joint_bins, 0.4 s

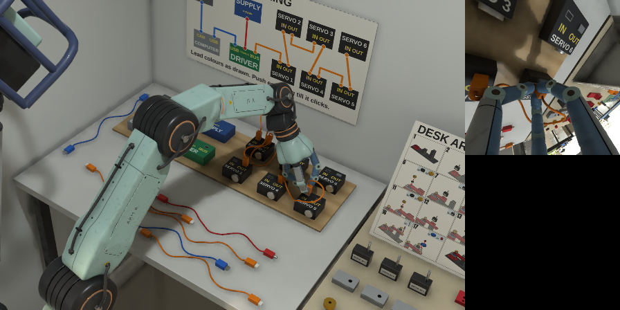R joints 10 23 75 -30 65 96, 565 -217 69, 2 -50 -86, -6 -86 50, 16, tips 0 -23 144, 10 -8 142, -11 -6 142. Torso joints 56. Base. Camera -564 -673 1152, 66 40 -64, 56 -83 5

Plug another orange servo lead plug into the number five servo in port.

128 129 130 127 126 130 61 128 128 128 128 128 128 128 128 128 128 128 128 128
